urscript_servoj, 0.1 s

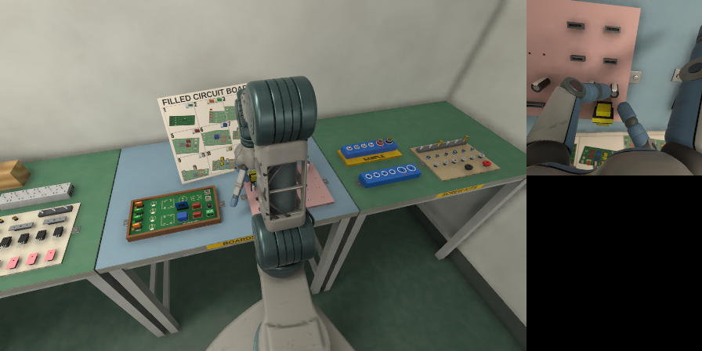R joints 30 -7 6 121 0 53 -51, 493 -207 822, 0 0 -100, 89 46 0, 20, tips 0 -20 157, 124 0 138, 0 19 157, -124 0 138. Torso joints 461. Base. Head -37 45. Camera 5 114 1435, 56 -42 -71, -60 -80 0
servoj([0.5273, -0.1225, 0.1117, 2.1128, -0.0035, 0.9169, -0.8838])
rq_move(223)
set_thumb([0.000, -0.020, 0.157])
set_index([0.124, 0.000, 0.138])
set_middle([0.000, 0.019, 0.157])
set_ring([-0.124, 0.000, 0.138])
set_torso([0.461])
set_base([0.000, 0.000, 0.0000])
set_head([-0.6436, 0.7934])

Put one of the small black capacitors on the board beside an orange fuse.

servoj([0.5253, -0.1230, 0.1163, 2.1192, 0.0002, 0.9034, -0.8801])
rq_move(222)
set_thumb([0.000, -0.019, 0.158])
set_middle([0.000, 0.020, 0.158])
set_base([0.000, 0.000, -0.0003])
set_head([-0.6419, 0.7935])
